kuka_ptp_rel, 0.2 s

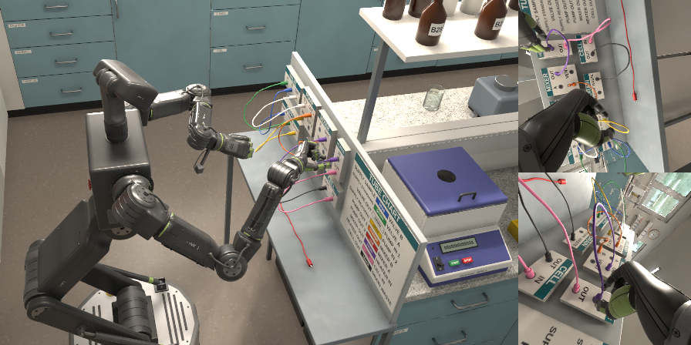R joints 52 22 -20 102 51 -62 -83, 640 -120 273, 97 1 -25, -1 100 0, 9, tips 15 30 125, 15 65 125, 6 43 74, -10 40 65, -21 39 58. L joints 79 28 -82 133 22 -116 28, 448 121 148, 47 65 -59, -81 59 1, 11, tips 15 -28 124, 15 -65 126, 6 -43 74, -10 -40 66, -21 -39 59. Torso joints 370. Base. Camera 2 -1329 1373, 25 71 -66, 96 -27 7

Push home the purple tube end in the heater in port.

R: PTP_REL {A1 0.09, A2 -0.05, A3 -0.04, A4 -0.22, A5 0.03, A6 0.09, A7 -0.11}
R: GRIP(2.4)
R: SET_thumb({thumb_x 0.0, thumb_y 5.7, thumb_z -0.1})
R: SET_index({index_x 0.5, index_y -3.9, index_z 0.2})
R: SET_little({little_x -0.2, little_y 0.0, little_z 1.1})
L: GRIP(11.3)
